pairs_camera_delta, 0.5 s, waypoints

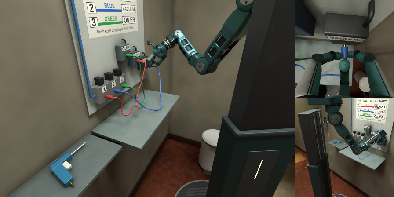R 24 -208 1074, -45 66 60, 73 -10 67, 20, tips 0 -15 146, 15 9 152, 18 -11 99. Base. Camera 502, -2 -89 -45

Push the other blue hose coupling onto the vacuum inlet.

position x=-20 y=-5 z=+11 rotation rx=+0.2 ry=+0.0 rz=+0.2 grip=-15 thumb thumb_x=+0 thumb_y=+5 thumb_z=-5 index index_x=-19 index_y=-11 index_z=-12 middle middle_x=+0 middle_y=+0 middle_z=+0 | base forward=+0 left=+0 turn_left=+0.0
